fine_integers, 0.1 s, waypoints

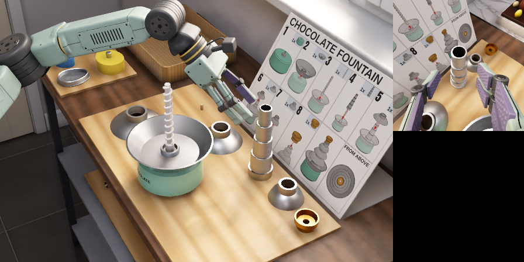R 837 -258 1049, 35 -61 -71, -87 -50 0, 60. Base. Camera 95 -932 1767, 52 58 -62, 74 -67 0
83728,-25804,104936,22442,-13012,9277,6026,0,0,0

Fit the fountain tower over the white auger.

84278,-26984,103630,22438,-13000,9269,6026,6,27,1
